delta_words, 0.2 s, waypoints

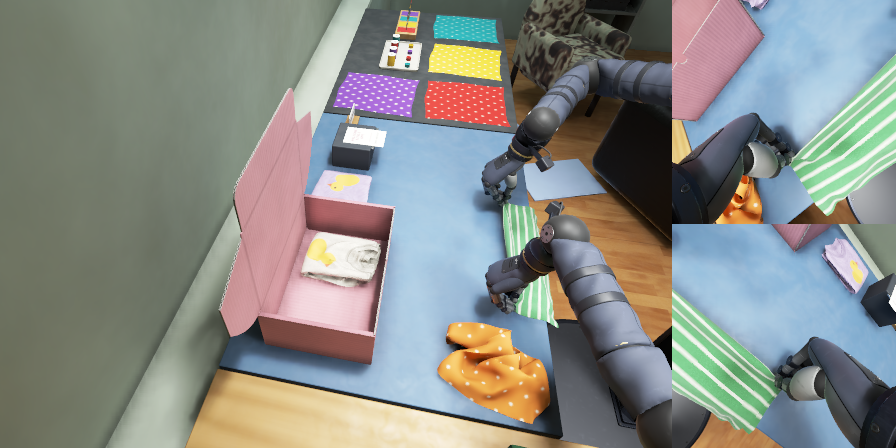R 425 752 776, 37 93 -2, -93 37 6, 0, tips 16 44 124, 22 52 126, 2 47 125, -12 47 122, -28 49 109. L 364 752 483, 35 93 -14, 86 -38 -34, 0, tips 13 -44 123, 22 -48 125, 5 -50 127, -13 -47 122, -27 -50 110. Base. Camera 1588, 0 73 68, 100 1 0

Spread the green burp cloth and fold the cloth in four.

R left 24 down 4 away 5 tipleft 3t505537478i497475488m503490495r500501500l500500500 L left 24 down 4 away 4 tipaway 1 tipleft 3t507465480i496521490m500514492r500500500 B500500500
